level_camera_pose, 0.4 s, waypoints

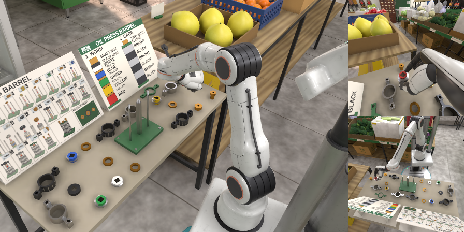R 101 870 1205, -16 82 56, 96 0 28, 20, tips 21 39 176, 21 97 178, 9 64 89, -14 60 80, -31 59 73. Base. Camera 959, 4 67 74, 100 -6 0
R525717551484582556596500528020t500500500i500500500m500500500r500500500l500500500 B500500500

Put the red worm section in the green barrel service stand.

R517705531491582557599500516005t501517496i502484496m500501499r499502499
